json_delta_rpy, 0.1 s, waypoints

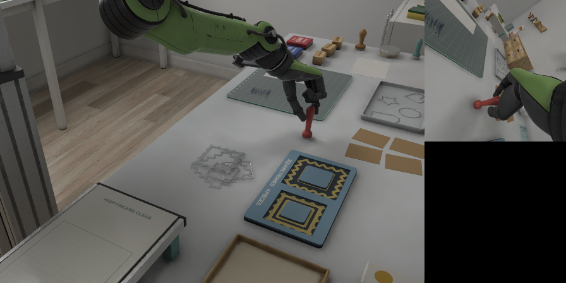R 424 -485 69, 2 -41 -91, 99 -11 7, 13, tips 15 27 124, 15 67 125, 6 43 74, -10 40 66. Camera -350 -946 549, 59 60 -54, 71 -70 0

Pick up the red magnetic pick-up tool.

{"arm": {"position": {"x": -0.3, "y": -0.2, "z": 0.9}, "rotation": {"roll": -0.1, "pitch": -0.1, "yaw": 0.0}, "grip": 0.09, "thumb": {"thumb_x": 0.0, "thumb_y": 3.0, "thumb_z": 0.0}, "index": {"index_x": 0.0, "index_y": -5.0, "index_z": 0.0}, "middle": {"middle_x": -0.1, "middle_y": 0.1, "middle_z": 0.2}, "ring": {"ring_x": 1.0, "ring_y": 0.1, "ring_z": -0.4}}}
